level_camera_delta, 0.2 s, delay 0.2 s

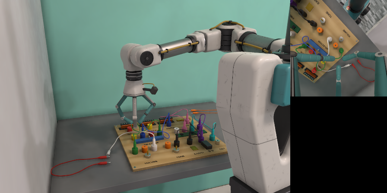R -40 407 820, 1 100 -1, -85 0 -53, 25, tips 0 -19 167, 16 9 167, -17 10 168. Base. Camera 516, 0 31 95, 100 1 0

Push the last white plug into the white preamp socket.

R474502497500429500499t500499500i500500500m500501501 B500500500
